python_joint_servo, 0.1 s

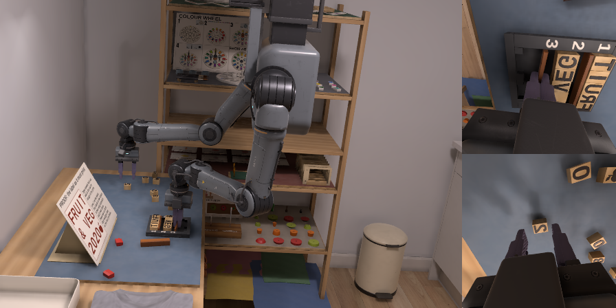R joints 28 3 7 60 21 -89 54, 576 -346 72, 0 0 -100, -99 -14 0, 42. L joints 1 0 -50 91 30 -92 108, 322 -22 37, 0 0 -100, 100 -6 0, 5. Torso joints 641. Base. Camera 158 1669 920, -1 -94 -33, -100 -2 8
right.servo_j([0.496, 0.060, 0.120, 1.047, 0.366, -1.547, 0.935])
right.gripper.move(0.042)
left.servo_j([0.022, 0.006, -0.880, 1.592, 0.519, -1.606, 1.876])
left.gripper.move(0.005)
torso.move(0.641)
base.move(0.000, 0.000, 0.000)

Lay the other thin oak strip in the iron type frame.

left.servo_j([0.029, -0.004, -0.880, 1.576, 0.558, -1.602, 1.925])
left.gripper.move(0.000)
